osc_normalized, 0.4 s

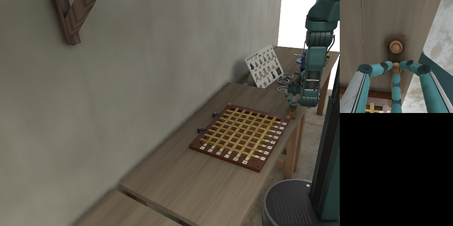R 55 -325 44, 0 -1 -100, -65 76 0, 19, tips 0 -19 151, 14 8 152, -16 9 151. Base. Camera 584 1371 1072, 16 -84 -52, -99 -11 -12

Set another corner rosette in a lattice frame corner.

[0.359, 0.141, 0.166, 0.007, 0.005, 0.297, 0.67, 0.000, 0.000, 0.000, 0.000, 0.000, 0.000, 0.000, 0.000, 0.000, 0.000, 0.000, 0.000]
